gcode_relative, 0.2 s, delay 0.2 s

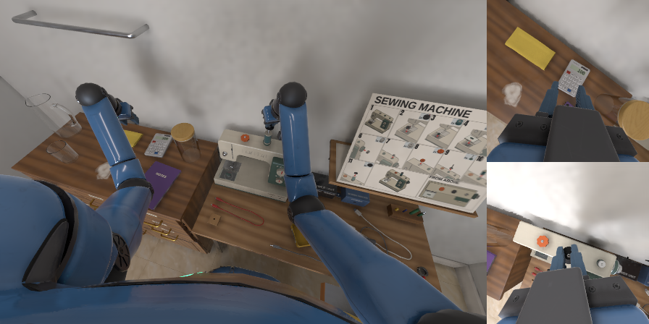R 662 26 387, 46 22 -86, 43 -90 0, 15. L 588 598 357, 46 19 -87, 37 -93 0, 36. Base. Camera 102 15 886, 57 12 -81, 20 -98 0

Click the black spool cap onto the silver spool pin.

T1 G91 G1 X-1.4 Y0.8 Z-4.9 A-0.4 B0.1 C0.2 S0.0
